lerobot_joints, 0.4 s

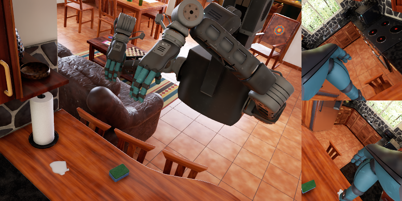R joints 17 60 37 138 95 -114 18, 316 -351 579, 0 0 -100, 91 41 0, 85, tips 15 -3 124, 21 97 126, 4 97 125, -12 98 122. L joints 125 4 -80 59 -97 98 -125, 563 -43 768, 0 0 -100, -100 0 0, 96, tips 15 12 123, 21 -106 124, 4 -106 125, -13 -107 122. Torso joints 626. Base. Camera 1096 272 1144, -73 -40 -56, -58 80 18
{"right_j1.pos": 17.4, "right_j2.pos": 60.5, "right_j3.pos": 37.3, "right_j4.pos": 137.9, "right_j5.pos": 95.4, "right_j6.pos": -113.6, "right_j7.pos": 18.0, "right_grip.pos": 89, "right_thumb_x.pos": 14.9, "right_thumb_y.pos": -3.2, "right_thumb_z.pos": 124.4, "right_index_x.pos": 21.1, "right_index_y.pos": 96.9, "right_index_z.pos": 125.5, "right_middle_x.pos": 4.0, "right_middle_y.pos": 97.0, "right_middle_z.pos": 125.3, "right_ring_x.pos": -12.5, "right_ring_y.pos": 97.5, "right_ring_z.pos": 121.6, "left_j1.pos": 125.3, "left_j2.pos": 3.6, "left_j3.pos": -80.0, "left_j4.pos": 58.7, "left_j5.pos": -96.6, "left_j6.pos": 97.5, "left_j7.pos": -125.4, "left_grip.pos": 100, "left_thumb_x.pos": 15.0, "left_thumb_y.pos": 12.0, "left_thumb_z.pos": 123.1, "left_index_x.pos": 21.1, "left_index_y.pos": -105.6, "left_index_z.pos": 124.2, "left_middle_x.pos": 4.0, "left_middle_y.pos": -106.2, "left_middle_z.pos": 125.3, "left_ring_x.pos": -12.6, "left_ring_y.pos": -106.9, "left_ring_z.pos": 121.5, "t1.pos": 625.8, "forward.pos": 0.0, "left.pos": 0.0, "turn_left.pos": 0.0}

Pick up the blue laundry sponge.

{"right_j1.pos": -11.0, "right_j2.pos": 51.0, "right_j3.pos": 46.2, "right_j4.pos": 143.8, "right_j5.pos": 90.1, "right_j6.pos": -101.4, "right_j7.pos": -2.9, "right_grip.pos": 89, "right_thumb_x.pos": 15.1, "right_thumb_y.pos": -3.5, "right_thumb_z.pos": 124.4, "right_index_x.pos": 21.0, "right_index_y.pos": 97.3, "right_index_z.pos": 125.8, "right_middle_x.pos": 4.0, "right_middle_y.pos": 96.6, "right_middle_z.pos": 125.3, "right_ring_x.pos": -12.5, "right_ring_y.pos": 97.3, "right_ring_z.pos": 121.7, "left_j1.pos": 125.2, "left_j2.pos": 3.7, "left_j3.pos": -80.0, "left_j4.pos": 58.9, "left_j5.pos": -96.6, "left_j6.pos": 97.5, "left_j7.pos": -125.4, "left_grip.pos": 100, "left_thumb_x.pos": 15.0, "left_thumb_y.pos": 12.0, "left_thumb_z.pos": 123.1, "left_index_x.pos": 21.1, "left_index_y.pos": -105.6, "left_index_z.pos": 124.2, "left_middle_x.pos": 4.0, "left_middle_y.pos": -106.2, "left_middle_z.pos": 125.3, "left_ring_x.pos": -12.6, "left_ring_y.pos": -106.9, "left_ring_z.pos": 121.5, "t1.pos": 626.2, "forward.pos": 0.0, "left.pos": 0.0, "turn_left.pos": 0.0}
